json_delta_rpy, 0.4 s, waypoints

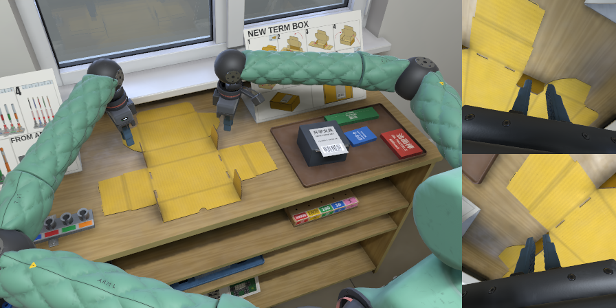R 776 127 103, 7 1 -100, -83 55 -5, 15. L 821 417 98, -6 -8 -99, 97 21 -8, 25. Base. Camera -72 435 901, 65 -24 -72, -34 -94 1

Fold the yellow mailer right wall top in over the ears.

{"right": {"position": {"x": -59.4, "y": 6.2, "z": 12.2}, "rotation": {"roll": 7.6, "pitch": -9.3, "yaw": -17.4}, "grip": 0.40}, "left": {"position": {"x": 8.4, "y": -4.6, "z": 10.0}, "rotation": {"roll": -10.0, "pitch": 2.6, "yaw": -26.5}, "grip": 0.40}, "base": {"forward": -0.1, "left": 0.0, "turn_left": 0.0}}
